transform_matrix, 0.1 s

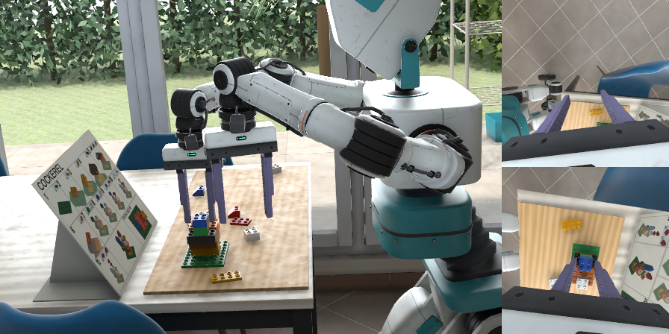R 533 22 119, 0 0 -100, 100 -9 0, 44. L 424 280 220, 0 0 -100, 99 16 0, 76. Base. Camera 387 1606 733, 1 -95 -30, -100 1 -7
right matrix: 0.087 0.996 -0.001 0.533 0.996 -0.087 0.001 0.022 0.001 -0.001 -1.000 0.119; gripper: 0.044
left matrix: -0.161 0.987 0.000 0.424 0.987 0.161 0.000 0.280 0.000 0.000 -1.000 0.220; gripper: 0.076
base: 0.000 0.000 0.000

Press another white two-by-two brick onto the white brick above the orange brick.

right matrix: 0.160 0.987 0.000 0.527 0.987 -0.160 0.001 0.016 0.001 0.000 -1.000 0.142
